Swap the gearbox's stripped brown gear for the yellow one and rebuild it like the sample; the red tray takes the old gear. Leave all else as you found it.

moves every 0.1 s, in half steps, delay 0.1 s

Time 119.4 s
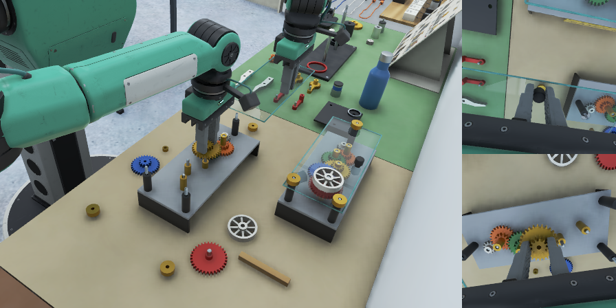C540 R497621401500600500450500413025e429565337 L540613447499600500448500415017e541563540

R497518500
R498518501
R498518501
R497518500
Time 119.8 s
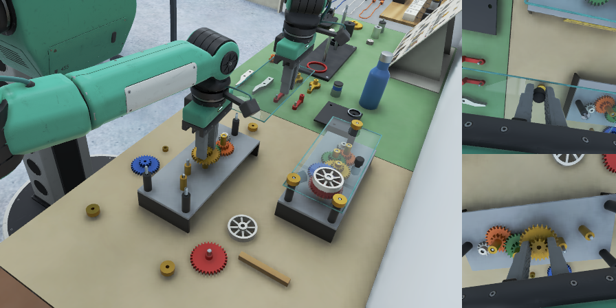C540 R497625402500600500453500412025e429568337 L540613447499600500448500415017e541563540

R497516500
R498508501
R498502501
hold
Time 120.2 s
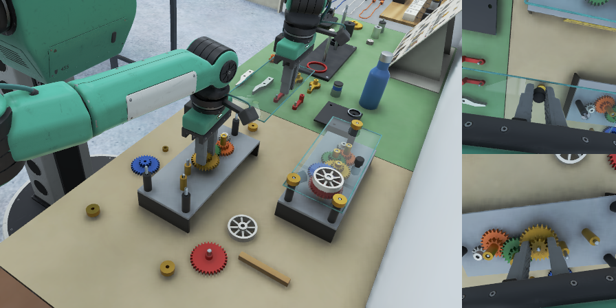C540 R497629402500600500453500412025e429570337 L540613447499600500448500415017e541563540

hold
R497500500500500500511
hold
hold
R498498501
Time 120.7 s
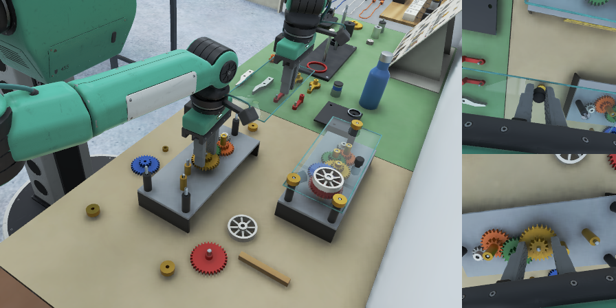C540 R497629401500600500453500412036e429570337 L541613447499600500448500415017e541563540

hold
hold
R498476501
R493456505500500500489
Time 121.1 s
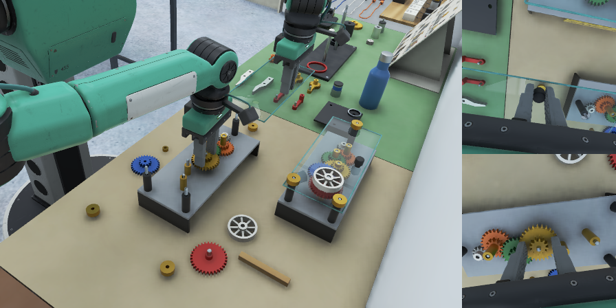C540 R497629402500600500453500412036e429570337 L540613447499600500448500415017e541563540

R471454528
R445468551500502500500
R432484566500504500500e506484505
R425500573500504500500
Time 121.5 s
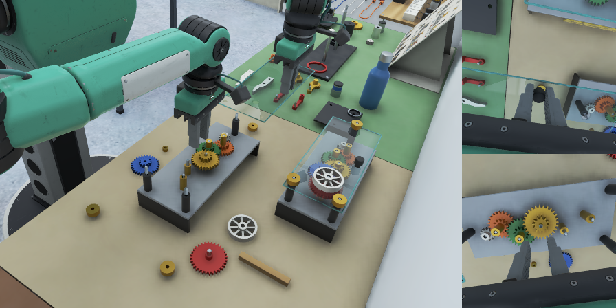C540 R489620409501600500452500412025e430564338 L540613447499600500448500415017e541564540

R426524572500504500500
R436546562500506500500
R454570545
R470580526501504502500
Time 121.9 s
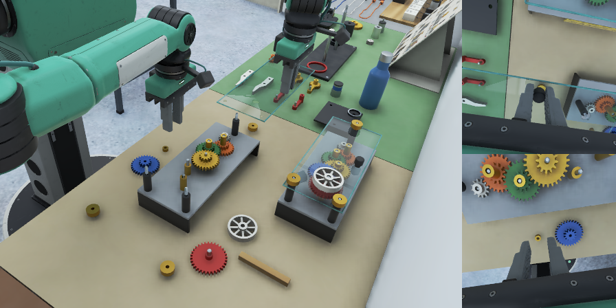C540 R475628424501600499449500414025e435569341 L540613447499600500448500415017e540564540

R484566512
R493544505
R497522502
hold
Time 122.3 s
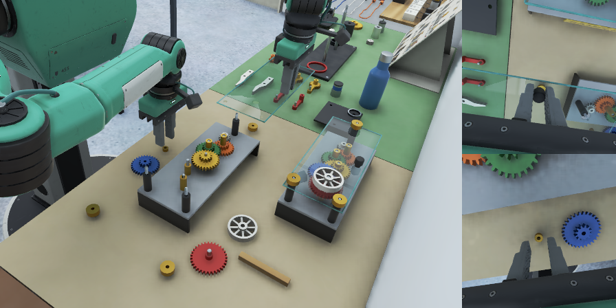C540 R473640426500600500448500415025e436576341 L541613447499600500448500415017e541564540

hold
hold
R499510498
R499522498
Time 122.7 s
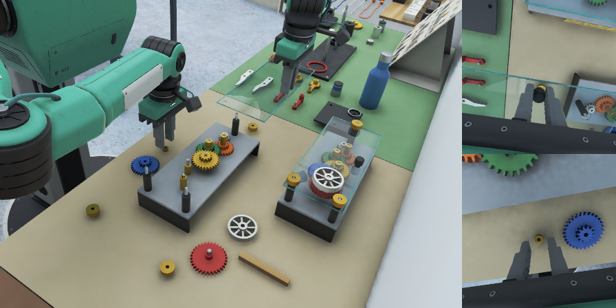C540 R472641426500600500448500415025e436576341 L540613447499600500448500415017e540564540

R499524498
R500518500
hold
hold
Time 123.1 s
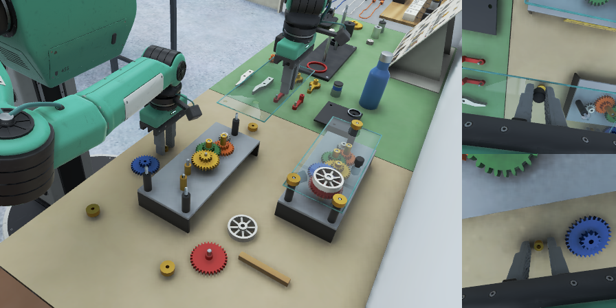C540 R473646426500600500448500415025e435579342 L541613447499600500448500415017e541564540

R497498500500500500475
hold
hold
hold
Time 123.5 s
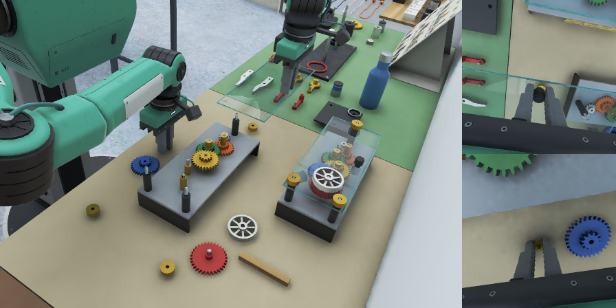C540 R472646426500600500448500415013e435579342 L541613447499600500448500415017e541564540

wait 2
R498484501
R500466500
R502436496
R507412490e494444492
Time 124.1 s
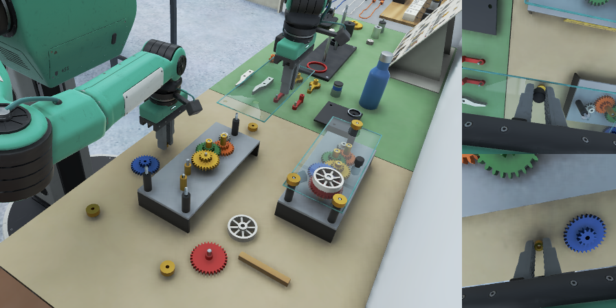C540 R473639426500600500448500415013e435575341 L541613447499600500448500415017e541564540

R524404475
R540414459
R557444442
R568470430499502498500
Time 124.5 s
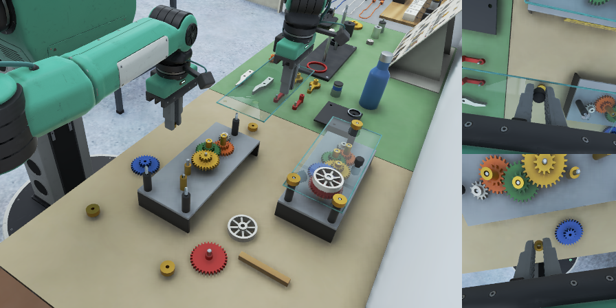C540 R481621417500600500448500414013e431565339 L540613447499600500448500415017e541563540

R571488427
R566498431
R546510450
R526518471
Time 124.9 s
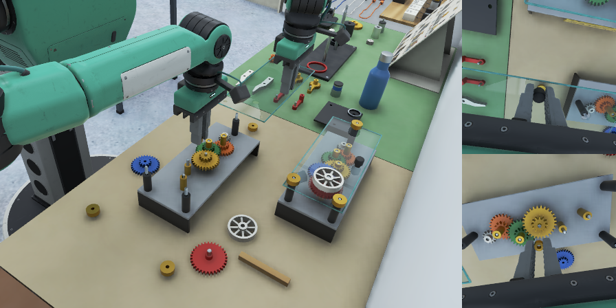C540 R495621403500600500447500415013e429565337 L541613447499600500448500415017e541563540

R512514489
hold
hold
hold
